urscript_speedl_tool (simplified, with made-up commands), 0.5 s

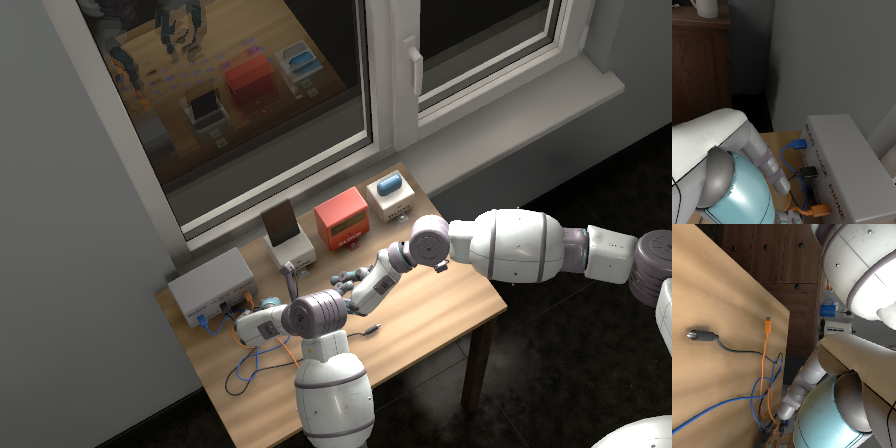R -126 1851 817, -75 57 33, -40 1 -92, 8, tips 22 38 153, 24 78 155, 9 54 93. L -289 1855 775, -17 78 60, 83 -21 51, 9, tips 22 -37 153, 23 -79 155, 9 -54 93. Base. Camera 1946, -6 88 46, 100 7 0

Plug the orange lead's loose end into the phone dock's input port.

right: speedl(in_tool([0.017, 0.086, -0.020, 0.13, 0.20, 0.16]), a=5)
right: rq_move(239)
right: set_thumb([0.000, 0.000, 0.000])
right: set_index([0.000, 0.000, 0.000])
right: set_middle([0.000, 0.000, 0.000])
left: speedl(in_tool([-0.025, -0.012, -0.043, -0.57, -0.21, 0.39]), a=5)
left: rq_move(236)
left: set_thumb([0.000, 0.000, 0.000])
left: set_index([0.000, 0.000, 0.000])
left: set_middle([0.000, 0.000, 0.000])
set_base([0.000, 0.000, 0.000])
